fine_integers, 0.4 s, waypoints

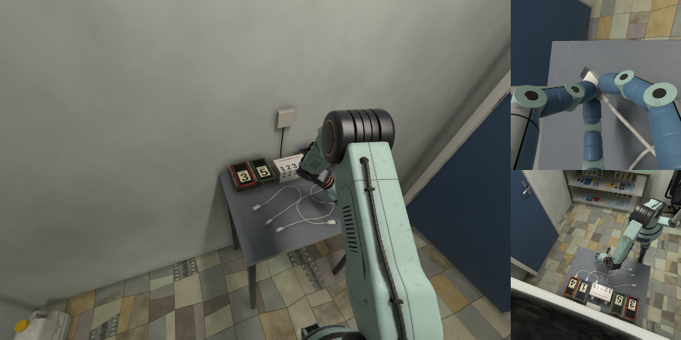R 375 -339 61, -41 -68 -60, 31 52 -80, 8, tips 0 -8 143, 14 3 145, -13 3 145. Base. Camera 50 184 713, 68 -23 -70, -32 -95 0
37529,-33938,6051,-6987,-25198,12479,826,0,-837,14268,1390,321,14528,-1337,325,14505,0,0,0

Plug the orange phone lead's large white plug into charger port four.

36648,-31574,7542,-12629,-21039,10293,0,0,-869,14303,418,200,14140,-375,205,14128,26,1,5
